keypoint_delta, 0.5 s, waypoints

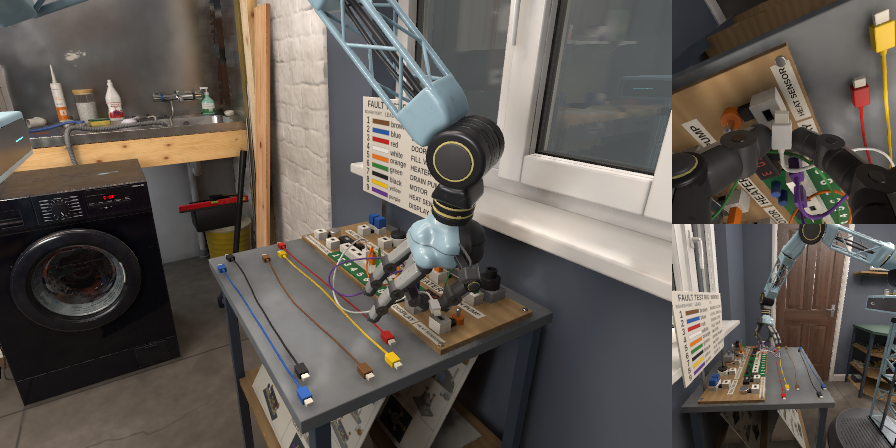R 158 381 608, -5 97 23, -100 -4 -5, 12, tips 0 -21 175, 30 105 171, 0 14 177, -30 105 170. Base. Camera 447, -1 36 93, 100 2 0

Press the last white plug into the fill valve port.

R505511495464479556490481547t500503499i500500500m500495498r500500500 B500500500
